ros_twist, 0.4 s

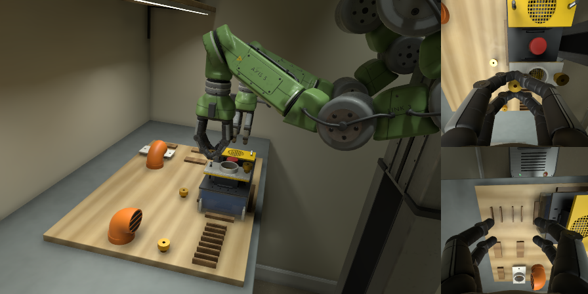R 353 -190 137, 0 1 -100, 0 100 1, 67, tips 18 -42 146, 18 42 146, -18 42 146, -18 -41 147. L 400 63 173, 0 0 -100, -100 4 0, 0, tips 19 4 146, 18 -3 145, -18 -2 146, -18 5 146. Base. Camera 277 735 473, 14 -91 -39, -98 -19 10

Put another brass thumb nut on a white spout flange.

right_twist: {linear: {x: 0.000, y: 0.000, z: 0.000}, angular: {x: 0.00, y: 0.00, z: 0.00}}
right_gripper: {position: 0.068}
right_thumb: {thumb_x: 0.000, thumb_y: 0.000, thumb_z: 0.000}
right_index: {index_x: 0.000, index_y: 0.000, index_z: 0.000}
right_middle: {middle_x: 0.000, middle_y: 0.000, middle_z: 0.000}
right_ring: {ring_x: 0.000, ring_y: 0.000, ring_z: 0.000}
left_twist: {linear: {x: 0.002, y: -0.003, z: -0.010}, angular: {x: 0.00, y: 0.00, z: 0.00}}
left_gripper: {position: 0.000}
left_thumb: {thumb_x: 0.000, thumb_y: 0.000, thumb_z: 0.000}
left_index: {index_x: 0.000, index_y: 0.000, index_z: 0.000}
left_middle: {middle_x: 0.000, middle_y: 0.000, middle_z: 0.000}
left_ring: {ring_x: 0.000, ring_y: -0.002, ring_z: 0.000}
cmd_vel: {linear: {x: 0.000, y: 0.000}, angular: {z: 0.000}}
